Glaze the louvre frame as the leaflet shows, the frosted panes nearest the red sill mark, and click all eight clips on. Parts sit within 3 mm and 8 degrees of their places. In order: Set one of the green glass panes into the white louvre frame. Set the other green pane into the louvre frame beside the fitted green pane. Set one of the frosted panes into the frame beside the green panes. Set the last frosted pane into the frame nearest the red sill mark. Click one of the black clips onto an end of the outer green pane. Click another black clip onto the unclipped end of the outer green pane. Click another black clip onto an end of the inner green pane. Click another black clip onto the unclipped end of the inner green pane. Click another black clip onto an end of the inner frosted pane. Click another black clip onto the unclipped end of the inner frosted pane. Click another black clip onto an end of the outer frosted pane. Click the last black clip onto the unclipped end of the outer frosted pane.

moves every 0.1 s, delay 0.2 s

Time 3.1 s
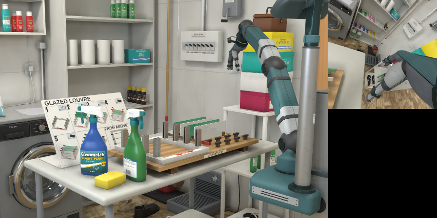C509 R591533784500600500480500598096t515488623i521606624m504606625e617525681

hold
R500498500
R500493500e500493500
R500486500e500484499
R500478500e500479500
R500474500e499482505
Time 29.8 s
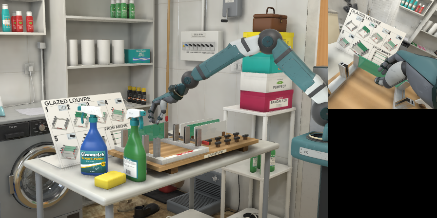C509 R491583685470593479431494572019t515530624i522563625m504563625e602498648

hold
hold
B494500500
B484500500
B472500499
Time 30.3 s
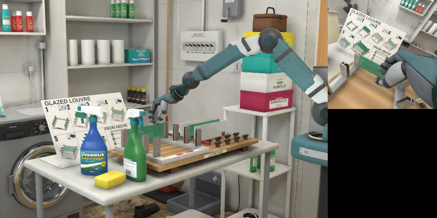C509 R492583685470593479431494572019t515530624i522563625m504563625e602497648

B462500499
B452500500
B444500500
B438500500
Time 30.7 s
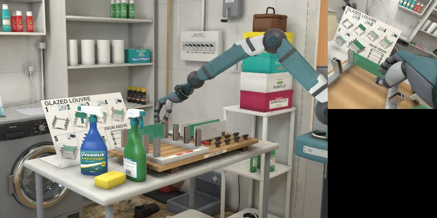C509 R499583692470593479431494572019t515530624i522563625m504563625e610497655

B434500499
B431500499
B431500499
B433500499
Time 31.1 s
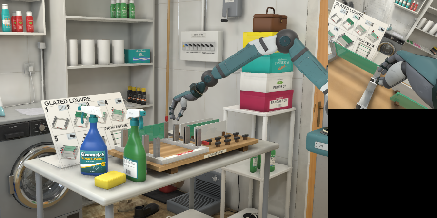C509 R517583710470593479431494572019t515530624i522563625m504563625e627497673

B437500499
B444500500
B451500500
B460500500
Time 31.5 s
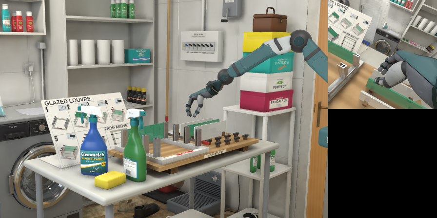C509 R537583730470593479431494572019t515530624i522563625m504563625e647497693

B471500500
B483500500
hold
hold
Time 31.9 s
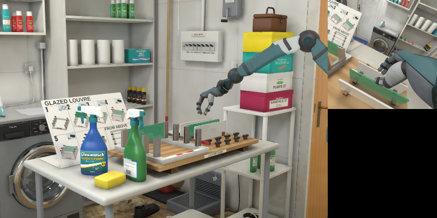C509 R549583743470593479431494572019t515530624i522563625m504563625e659497705

hold
hold
hold
hold
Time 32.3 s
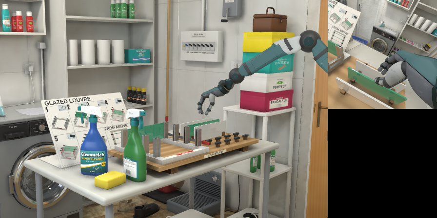C509 R550583744470593479431494572019t515530624i522563625m504563625e661497706

R500509500
R501518501
R502525501
R502527501501499500500
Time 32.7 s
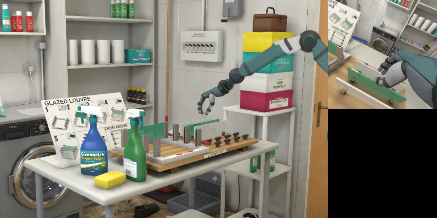C509 R550584744470593479431494572019t515530624i522563625m504563625e660497707

R502523500
R501518500500500500500
R500513500
R500512500
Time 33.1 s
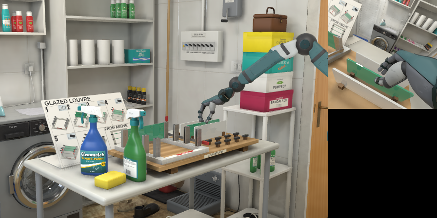C509 R551595744471593480431493572019t515530624i522563625m504563625e657501708

R500507500
hold
R500500500
Rt500504500i499495500m500495500
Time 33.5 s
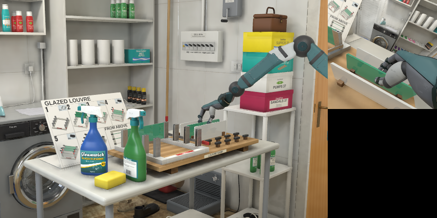C509 R550600744470593480431494572019t515530624i522563625m504563625e655503709

hold
Rt500504500i500495500m500495500
Rt500504500i500494500m500495500
Ri500495500m500495500
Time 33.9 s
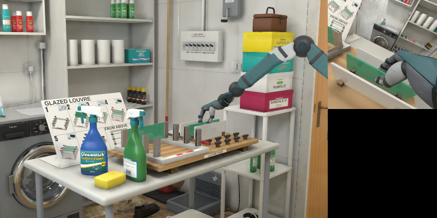C509 R550600744470593480431494572013t515532624i521560626m505560625e655503709

Rt500503500i500494500m500495500
Rt500504501i500495500m500495500
Rt501500500i500498500m499500500
Rt501504498i500497498m500499499
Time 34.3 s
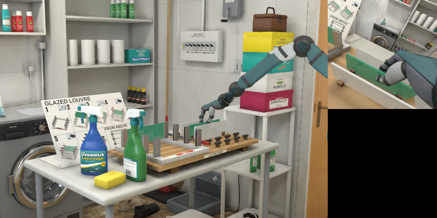C509 R550600744470593480431494572004t515536624i521554626m505554625e655503709

Rt501508497i499494497m500498498
Rt501511496i500496497
Rt501513496i500496498m500496499
Ri500495497m500497499
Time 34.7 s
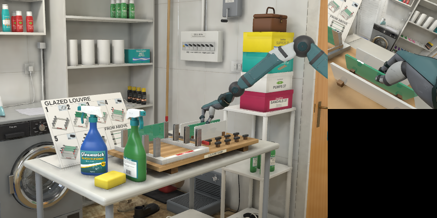C509 R550600744470593480431494572002t515535624i521551626m504553625e655503709

Rt501511497i499493497
hold
R500498500
R500492500
R500484500
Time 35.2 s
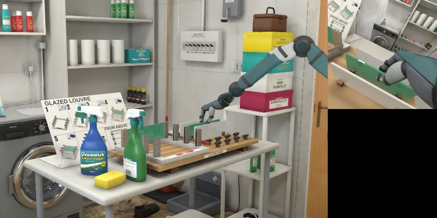C509 R550600744470593480431494572001t515537624i521553626m504553625e655503709

R500475500
R501468500
R500459500
R500452499
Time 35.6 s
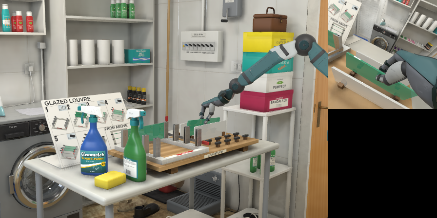C509 R550594744470593480431494572001t515537624i521553626m504553625e657501708

R497452494499500500500
R494458488498500501500
R492475484497501502500
R492490483497501502500
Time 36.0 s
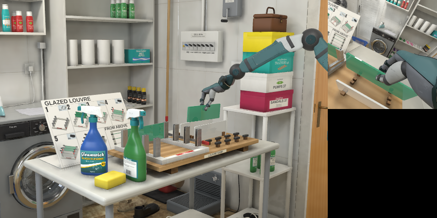C509 R550576743470593479431494572001t515537624i521553626m504553625e663495705

R495498489
hold
hold
R500500499500500500500t500510497m500495498
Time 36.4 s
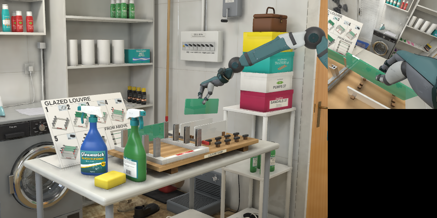C509 R547570738468592476431495573001t515537624i521553626m504553625e664494703

hold
hold
hold
hold
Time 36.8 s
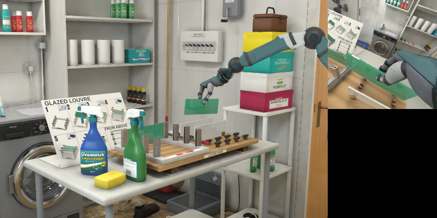C509 R547570737468592476431495573001t515537624i521553626m504552625e664494703

hold
B503500500
B511500500
B522500500
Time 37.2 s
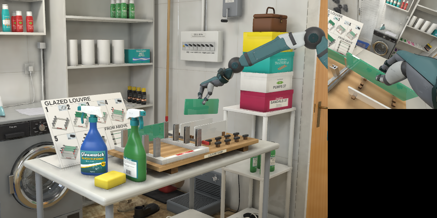C509 R547570737468592476431495573001t515537624i521552625m504552625e664494703

B534500500
B545500500
B555500500
B562500500
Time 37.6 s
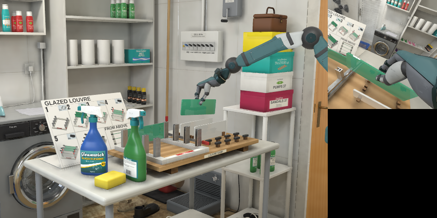C509 R541570731468592476431495573001t515537624i521552625m504552625e658494697

B566500501
B568500501
B568500500
B566500500
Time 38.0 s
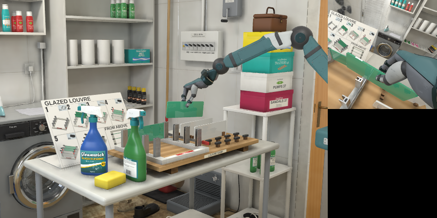C509 R524570714468592476431495573001t515537624i521552625m504552625e640494679

B561500500
B553500500
B544500500
B534500500
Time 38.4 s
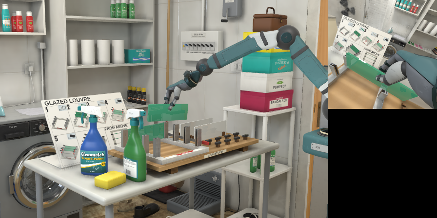C509 R504570694468592476431495572001t515537624i521552625m504552625e621494660

B523500500
hold
hold
hold
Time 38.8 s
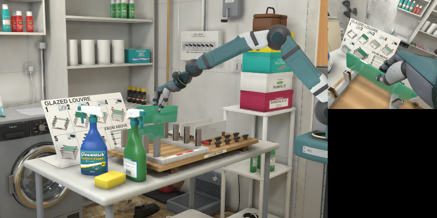C509 R493570683468592476431495572001t515537624i521552625m504552625e610494649

hold
hold
R499502501501499499500i499494498m501495497
R498504501501498497500
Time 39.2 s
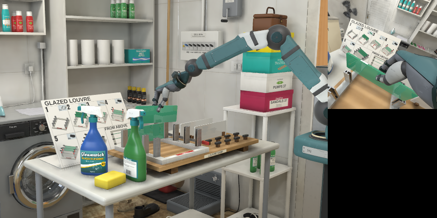C509 R493570683468592476431495573001t515537624i521552625m504552625e610494649

R498505500
R499504500501499499500
R500502500
R500500500
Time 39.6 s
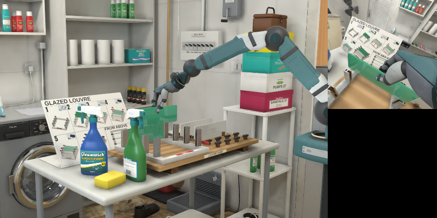C509 R493571684471593476430496571000t515537624i520553626m504552625e609495650

hold
hold
hold
hold
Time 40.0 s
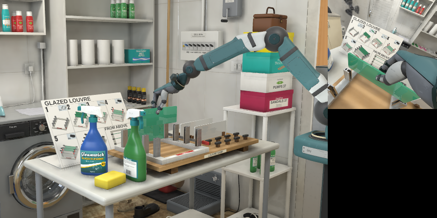C509 R492572684471593477429496571000t515537624i520553626m504552625e608495650

R500499500501499499500
R500499499502498498500
R499499499502496497500
R499499499503496497500
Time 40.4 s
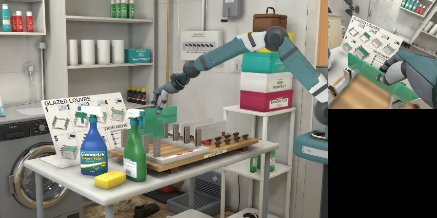C509 R493572684472593477429496570000t515537624i520553626m504552625e608495650

R499500499502496498500
R500502499
R500501500501499499500
hold
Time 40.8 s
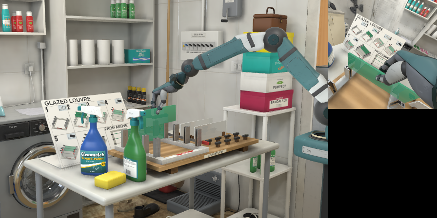C509 R492572683476595479425496566000t515537624i520553626m504552625e607496650

R500499500500500500500
hold
hold
R500500501
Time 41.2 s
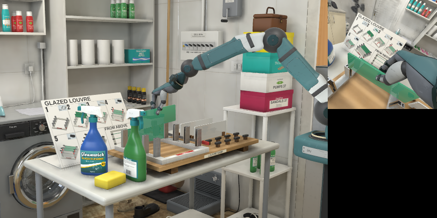C509 R492573683477595479425497566000t515537624i520553626m504552625e607496650

R500501502
R500502502
R500504501
R500505500
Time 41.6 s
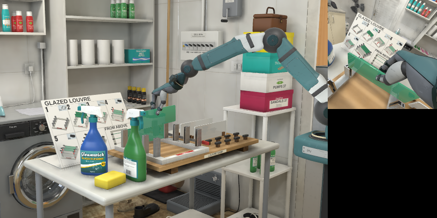C509 R492573684477595479425496566000t515537624i520553626m504552625e607496650

R500505500
R500503500
hold
hold
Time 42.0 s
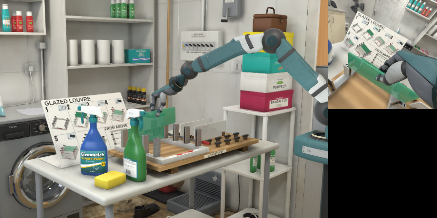C509 R492575684477595479425496566000t515537624i520553626m504552625e606497650

R500500499
hold
hold
hold
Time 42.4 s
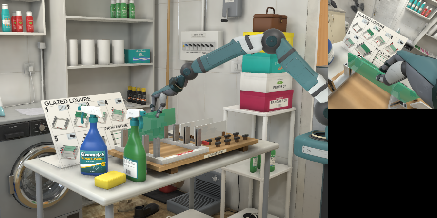C509 R492576684477595479425496566000t515537624i520553626m504552625e606497650

R502498500
R503498499
hold
hold
hold
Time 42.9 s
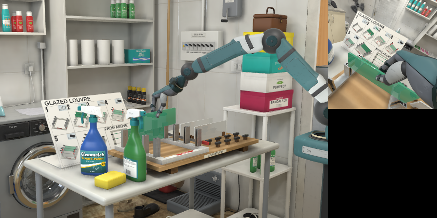C509 R492576684477595479425496566000t515537624i520553626m504552625e606497650

R499501498
R499502497
R499504498
R500506499
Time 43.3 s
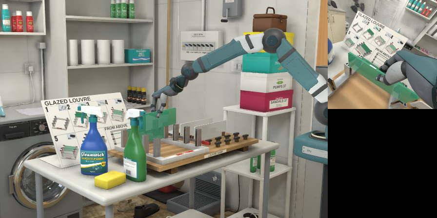C509 R492576683477595479425496566000t515537624i520553626m504552625e606497650

R501507500
R501509500
R500513501
R500518501
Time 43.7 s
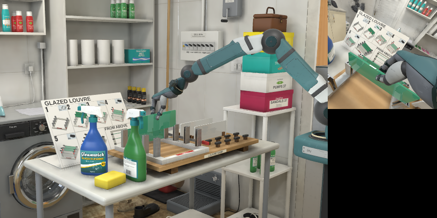C509 R492579683477595479425497566000t515537624i520553626m504552625e605498650

R501522501
R501522501
R501521500
R500518500
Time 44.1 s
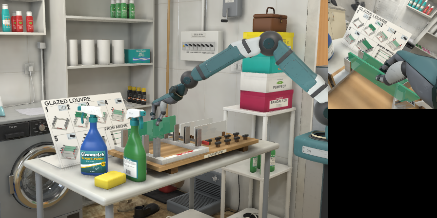C509 R492586683477595479425497566000t515537624i520553626m504552625e603500651

R500513500
R501507500
hold
hold
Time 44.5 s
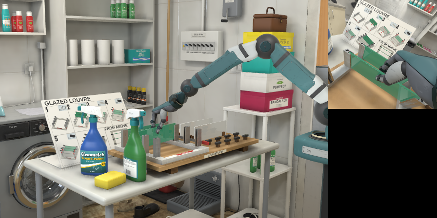C509 R492594683477595479425497566000t515537624i520553626m504552625e601502652

hold
R500500500t499508497i500495498m500497498
Rt500503499i500498499m500499499
Rt500499500i500501500m500501500
Rt500497500i500503500m500503500
Rt500495500i500505500m500505500
Rt500492500i500511499m500510500
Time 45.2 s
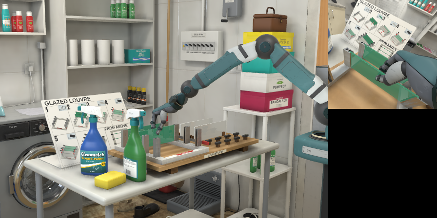C509 R492595683477595479425496566002t515536624i521554626m504553625e600503652

Rt500495500i500508500
Rt500498500
R500498500t500501500
R500491500
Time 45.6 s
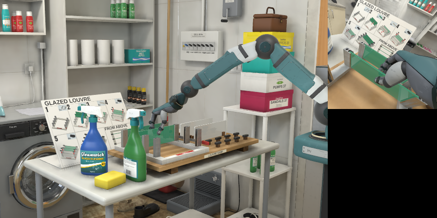C509 R492595683477595479425496566018t515529624i521562625m504561625e600503652

R500481500
R500474501
R497473503500501501500
R487481513499503502500
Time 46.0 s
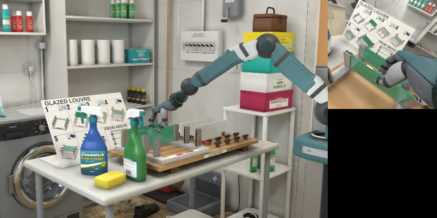C509 R492591683477595479425496566019t515530624i521564626m504563625e602501652

R479493521498505504500
R478501522498505504500
R484502516499504504500
R493501509
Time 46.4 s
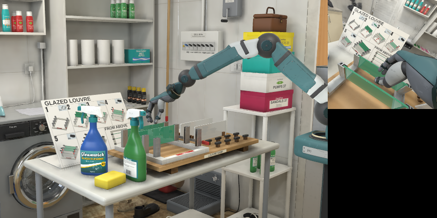C509 R488583688474594479428495569019t515530624i521564626m504563625e601502653

R498500503500501501500
hold
hold
hold
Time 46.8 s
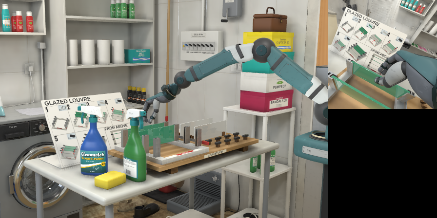C509 R483584692470593479430494571019t515530624i521564626m504563625e598506655

B495500500
B485500500
B473500500
R502499502 B462500500
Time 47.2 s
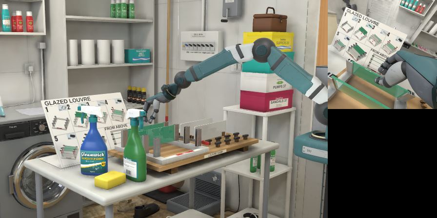C509 R484584693470593479430494571019t515530624i521564626m504563625e599506656

B452500500
B445500500
B438500499
B434500499
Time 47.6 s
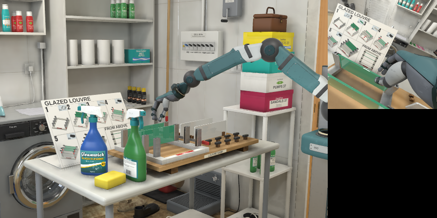C509 R496584705470593479430494571019t515530624i521564626m504563625e609506666

B431500500
B431500500
B432500500
B435500499
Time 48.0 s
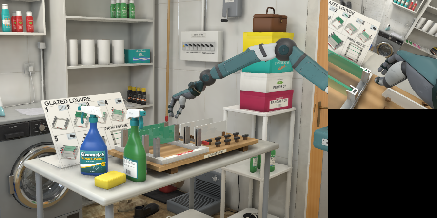C509 R516583725470593479430494572019t515530624i521564626m504563625e628506685

B441500499
B448500499
B457500500
B466500500
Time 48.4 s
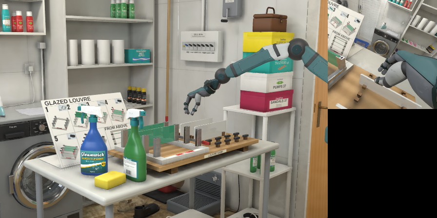C509 R534583744469593479431494572019t515530624i521564626m504563625e647506704

B477500500
B488500500
hold
hold
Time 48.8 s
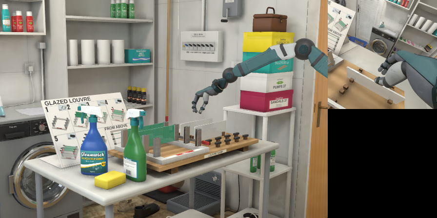C509 R544583753469593479431494572019t515530624i521564626m504563625e658506715

hold
hold
R500508499
R499518498
